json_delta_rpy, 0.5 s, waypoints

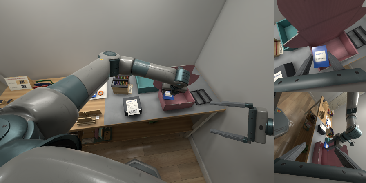R 474 -226 240, 17 84 -52, 60 33 73, 128. L 639 -6 128, 38 9 -92, 23 -97 0, 65. Base. Head 21 51. Camera 126 25 733, 58 23 -78, 36 -93 0

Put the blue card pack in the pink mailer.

{"right": {"position": {"x": 0.1, "y": -0.2, "z": -0.1}}, "left": {"position": {"x": 23.9, "y": -32.9, "z": -5.3}, "rotation": {"roll": 0.2, "pitch": 0.0, "yaw": 15.8}, "grip": 0.48}, "head": {"pan": -0.1, "tilt": 0.0}}
